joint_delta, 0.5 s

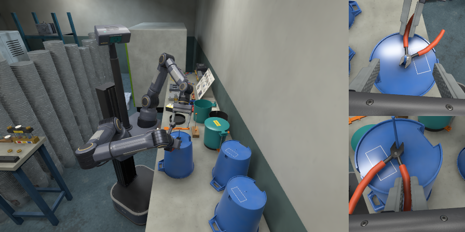R joints 48 60 86 92 140 -72 -59, 478 -101 260, -5 69 -72, 99 12 4, 11. L joints -7 17 17 102 12 45 120, 447 -1 327, 17 -62 -77, -96 -27 0, 80. Torso joints 587. Base. Camera 844 -719 908, -44 72 -54, 85 52 0

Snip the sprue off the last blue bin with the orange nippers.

R531481504545491552543489 L500501500499500500500500 B500500500
